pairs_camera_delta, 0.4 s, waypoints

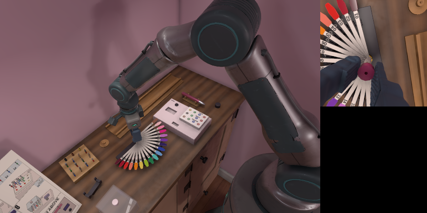R -101 107 860, 5 68 73, -34 -68 65, 22. Camera 768, -6 -68 -73

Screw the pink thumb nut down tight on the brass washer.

position x=+0 y=-1 z=+0 rotation rx=+0.0 ry=+0.1 rz=+0.0 grip=+12
